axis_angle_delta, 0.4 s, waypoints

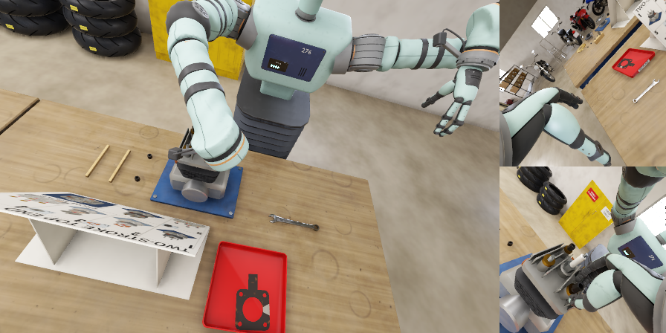R 518 -166 226, -11 0 -99, -99 -13 10, 22, tips 13 22 105, 20 57 106, 5 56 105. L 391 329 397, 0 0 -100, -100 0 0, 81, tips 13 10 103, 18 -89 104, 3 -90 105. Base. Camera 871 -115 665, -60 8 -79, -14 97 20

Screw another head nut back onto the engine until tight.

right position: 0.0 0.0 0.3; rotation: -0.07 0.08 0.99 52.1; gripper: 2.2; thumb: 0.0 0.0 0.0
left position: 0.0 0.1 0.0
base: 0.1 0.0 0.0
